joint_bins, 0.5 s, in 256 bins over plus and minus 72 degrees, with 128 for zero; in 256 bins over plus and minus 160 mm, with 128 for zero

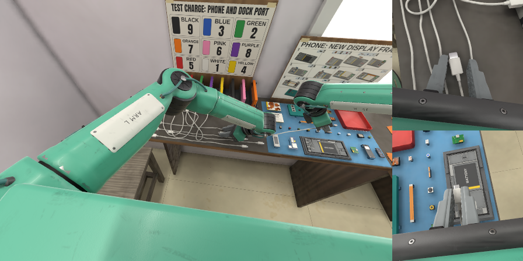R joints 104 47 -130 100 -113 96 -34, 577 -454 127, -1 -70 -71, -100 1 0, 11. L joints 83 -17 -123 62 -103 99 -28, 580 -62 17, 25 66 -71, 93 -36 0, 28. Torso joints 646. Base. Camera 128 7 628, 58 8 -81, 14 -99 0

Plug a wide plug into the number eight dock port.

128 128 128 128 128 128 128 0 128 128 128 128 128 128 128 0 128 128 128 128
